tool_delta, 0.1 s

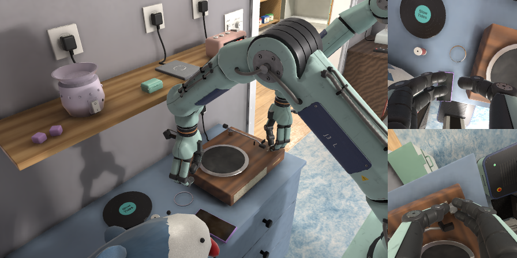R 271 713 984, -11 99 -4, 32 0 -95, 6, tips 0 -17 176, 15 8 177, -15 16 178. L -58 649 744, -4 100 4, 46 -2 89, 20, tips 0 22 159, 15 -20 160, -15 -20 160. Camera 802, -4 53 85, 100 7 0

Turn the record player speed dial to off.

R499500500498500481494t500508497i500497499m500493498 L500500500500500500501t500501500i500500500m500500500
